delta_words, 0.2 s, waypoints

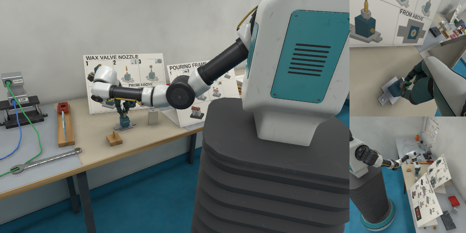R -205 485 928, 0 100 0, 51 0 86, 6, tips 15 32 124, 15 61 125, 7 44 72, -10 40 64, -21 39 58. Base. Camera 1382, 2 47 88, 100 -5 0

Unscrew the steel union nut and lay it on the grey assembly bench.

R right 0 ccw 3 close 6t501514496i503485495m500500497r500500497l501501498 B500500500
